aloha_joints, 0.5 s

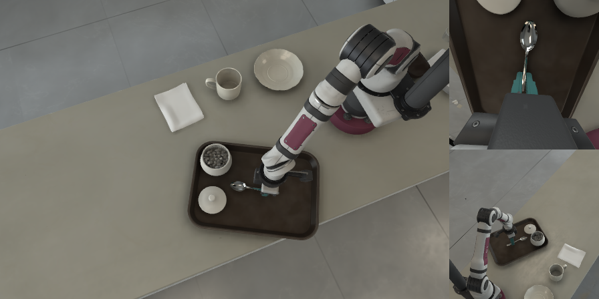R joints -21 43 108 -9 33 43, 362 138 16, 0 0 -100, -51 -86 0, 7. Camera 563 330 967, -14 -34 -93, -93 37 0
[-0.366, 0.745, 1.891, -0.155, 0.581, 0.754, 0.09]

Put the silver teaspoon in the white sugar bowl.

[-0.366, 0.611, 1.894, -0.196, 0.736, 0.711, 0.00]
